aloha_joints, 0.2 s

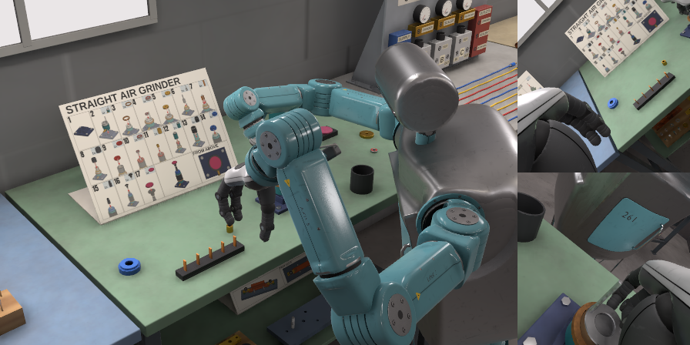R joints 102 50 -74 98 126 -105 -78, 452 -230 58, -10 -9 -99, -73 68 1, 31, tips 15 15 110, 15 79 112, 6 45 63. L joints 113 59 -34 94 102 -111 -1, 491 328 291, 0 -1 -100, -71 71 0, 56, tips 15 -12 124, 21 -82 125, 4 -83 125. Torso joints 116. Base. Camera 413 1203 861, 6 -88 -48, -100 -6 -1
[1.965, 1.023, -0.596, 1.649, 1.789, -1.940, -0.016, 0.58, 0.015, -0.012, 0.124, 0.021, -0.082, 0.125, 0.004, -0.083, 0.125, 1.786, 0.869, -1.288, 1.711, 2.204, -1.835, -1.357, 0.33, 0.015, 0.015, 0.110, 0.015, 0.079, 0.112, 0.006, 0.045, 0.063, 0.116, 0.000, 0.000, 0.000]

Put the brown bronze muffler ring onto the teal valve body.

[1.966, 1.023, -0.596, 1.648, 1.789, -1.941, -0.016, 0.58, 0.016, -0.011, 0.124, 0.021, -0.082, 0.125, 0.004, -0.083, 0.125, 1.786, 0.869, -1.288, 1.710, 2.206, -1.835, -1.357, 0.18, 0.016, 0.036, 0.105, 0.018, 0.058, 0.105, 0.006, 0.045, 0.063, 0.116, 0.000, 0.000, 0.000]
